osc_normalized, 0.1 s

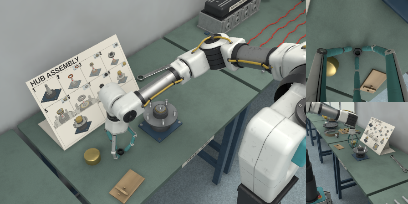R 521 80 12, 0 0 -100, -100 -9 0, 34, tips 0 -24 199, 20 12 199, -20 11 199. Base. Camera -103 490 1043, 51 -48 -72, -68 -73 0

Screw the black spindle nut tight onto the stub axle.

[0.000, 0.000, 0.000, 0.000, 0.000, 0.000, 0.70, 0.000, 0.010, 0.000, -0.007, -0.005, 0.000, 0.011, -0.005, 0.000, 0.000, 0.000, 0.000]
